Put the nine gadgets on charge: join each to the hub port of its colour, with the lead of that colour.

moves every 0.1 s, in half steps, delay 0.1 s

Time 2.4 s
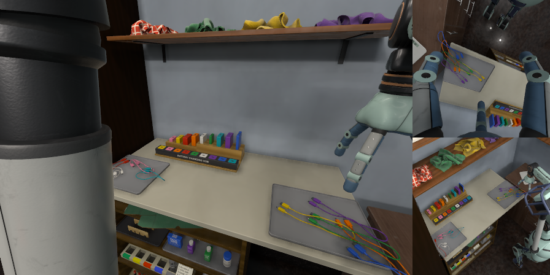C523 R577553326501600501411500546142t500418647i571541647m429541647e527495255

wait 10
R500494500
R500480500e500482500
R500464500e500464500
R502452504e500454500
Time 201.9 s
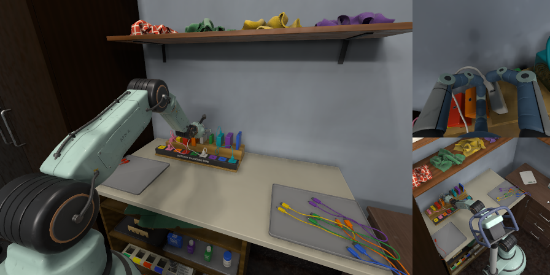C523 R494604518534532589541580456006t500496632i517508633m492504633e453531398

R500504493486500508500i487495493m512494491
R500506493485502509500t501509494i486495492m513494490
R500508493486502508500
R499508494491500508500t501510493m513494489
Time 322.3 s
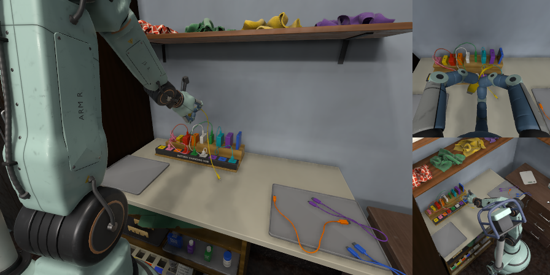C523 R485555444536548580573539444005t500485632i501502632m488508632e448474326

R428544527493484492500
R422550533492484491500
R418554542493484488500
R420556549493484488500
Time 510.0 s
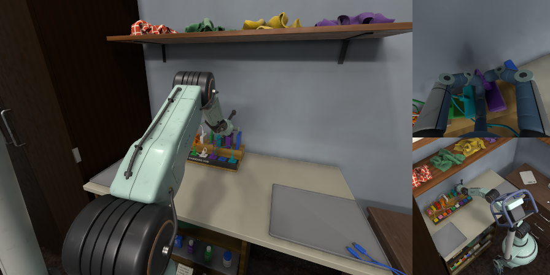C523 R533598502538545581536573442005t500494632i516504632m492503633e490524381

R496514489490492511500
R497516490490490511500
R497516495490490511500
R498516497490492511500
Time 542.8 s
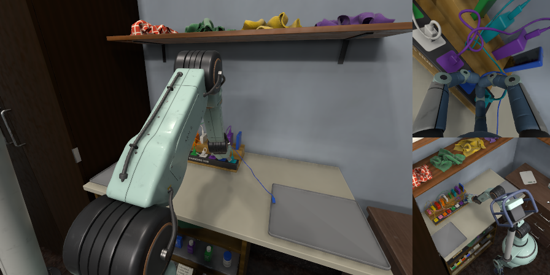C523 R522618469518557580597475496001t500488635i501502632m490504631e493512372

Rt500505495i498497497m503500498
Rt500501496i505501499m500502499
Rt500496498i513505500m497504501
Rt500494499i514506501m496504502
Rt500494499i515506501
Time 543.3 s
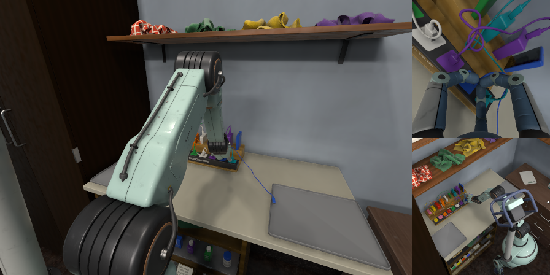C523 R522619469518558580597475496008t500486633i506505631m488507632e493512372

Rt500497500i511504502
Ri508503501
Rt500501500
R501500497
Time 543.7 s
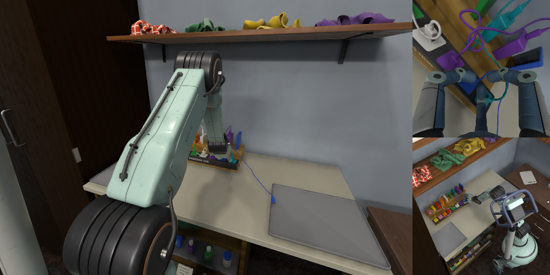C523 R521618469518558580597475496022t500482633i518510632m485509633e493512372

R500498496i502500501
R498494489i501499501
R497486483i500499501
R495478477i498499501
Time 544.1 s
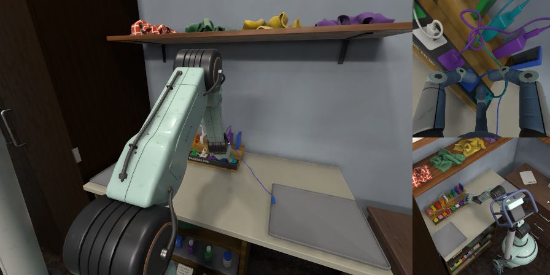C523 R521618468518558580597475496022t500483633i520510633m485509633e493511371

R495474473i496499500
R494476475i496499499
R495482480
R497490488
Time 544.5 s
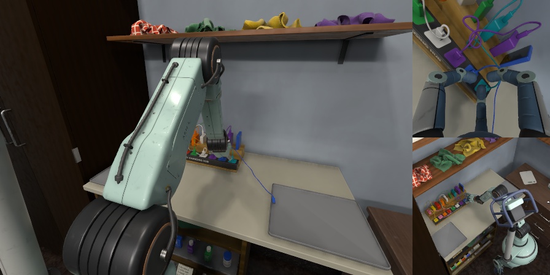C523 R520612462518557580597475496020t500483633i516509633m485509633e492505367

hold
hold
R500500500t500499500i501500500m499501500
R497494495t500498500i502501500m498501500
R494488487497500499500
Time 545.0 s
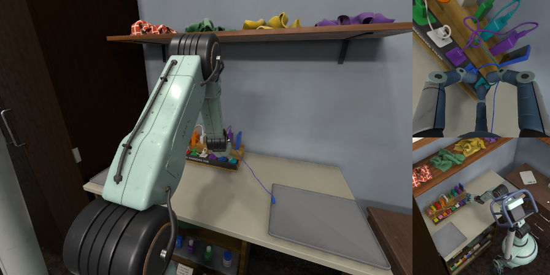C523 R520611461518558580597475496020t500482633i516509633m485509633e492504365

R497484476496502500500i501501500
R504480467493502500500t500499500
R514482457486504499500
R522482447480506498500
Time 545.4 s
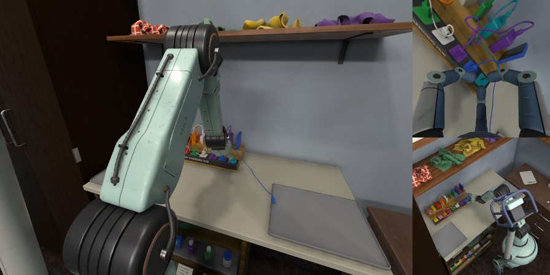C523 R520608456519560578597474496023t500481633i517510633m483510633e491499361

R533486438473508498500
R546490433465512500500
R561500428460514503500
R573508428455514506500
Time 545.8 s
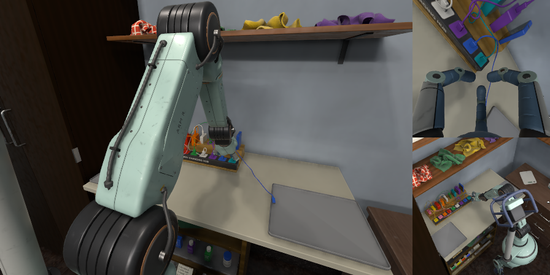C523 R527605443524574563596473495024t500480633i517510633m483510633e490492353

R582512427452516510500
R585512428453518515500
R581516430458516519500
R580520431462516523500
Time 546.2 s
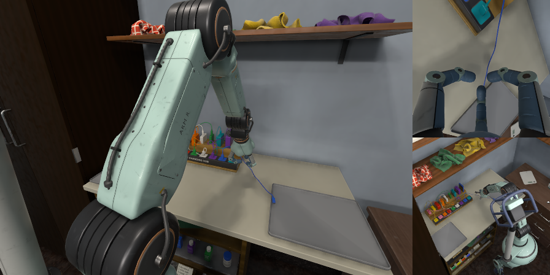C523 R543608426523592532597478493024t500480633i517510633m483510633e496493351

R574526437468514524500
R566530444476512522500
R556532450483512518500
R547530458488510514500
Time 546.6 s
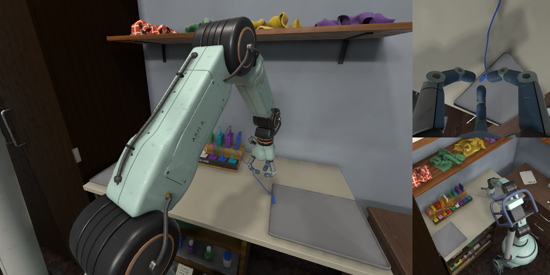C523 R559614411508599508599493486024t500480633i517510633m483510633e509501353

R535528469492508510500
R524526478494506506500
R515520486497504502500
R511512491
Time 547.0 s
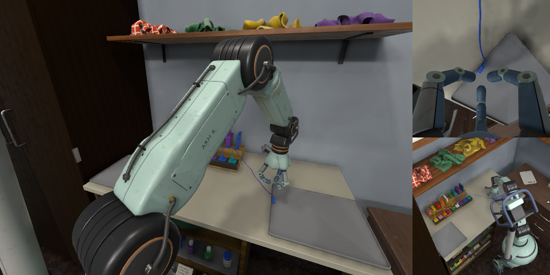C523 R567620403500600500598500480024t500480633i517510633m483510633e517507354

R504506495
hold
hold
hold
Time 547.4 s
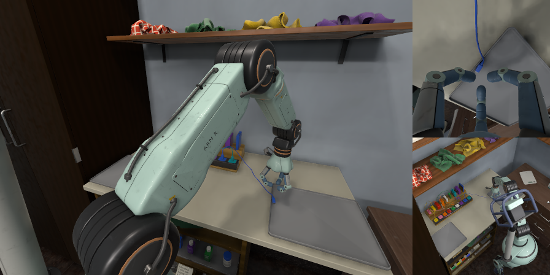C523 R568622402500600500598500479024t500480633i517510633m483510633e518508354

R496512509500506500500t500499500i501500500m499500500
R490524518500510500500
R484540528500514500500
R485548533500516500500
